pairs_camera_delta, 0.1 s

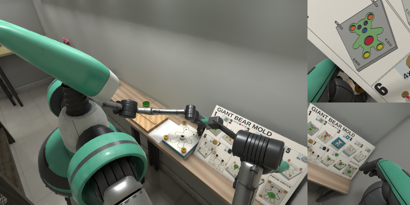R 263 191 466, 3 80 60, 83 -35 43, 96, tips 15 -12 123, 21 106 124, 4 106 125, -13 107 122, -28 104 102. L 280 175 988, 4 80 60, -82 37 -44, 22, tips 14 -29 124, 24 -66 125, 6 -66 125, -10 -40 65, -21 -39 59. Base. Camera 810, -3 -80 -60

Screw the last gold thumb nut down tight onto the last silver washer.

R: position x=+0 y=-1 z=+1 | L: position x=-1 y=+0 z=+1 rotation rx=+0.8 ry=+19.6 rz=+15.6 grip=-16 thumb thumb_x=+3 thumb_y=-13 thumb_z=-3 index index_x=-1 index_y=+3 index_z=-1 middle middle_x=+0 middle_y=+3 middle_z=-1 ring ring_x=+0 ring_y=+0 ring_z=-3 little little_x=+1 little_y=+0 little_z=-3 | base forward=+0 left=+0 turn_left=+0.0
